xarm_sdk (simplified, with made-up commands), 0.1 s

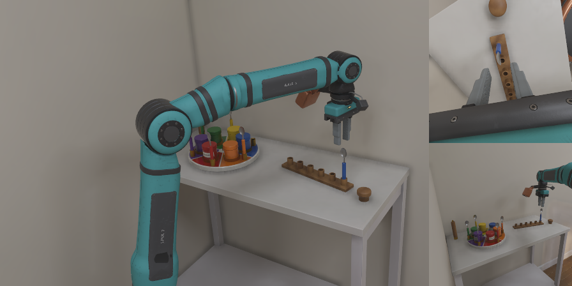R 292 -618 1033, 0 1 -100, -59 81 1, 32. Base. Camera -1040 -204 1690, 91 -2 -42, -7 -99 -11
arm.set_servo_cartesian([292.1, -617.6, 1032.6, 179.7, 0.3, -143.7])
arm.set_gripper_position(250)
base.move(0.0, 0.0, 0.0)

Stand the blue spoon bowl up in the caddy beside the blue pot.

arm.set_servo_cartesian([288.7, -624.1, 1026.3, 180.1, -0.1, -143.4])
base.move(0.0, -0.1, 0.0)
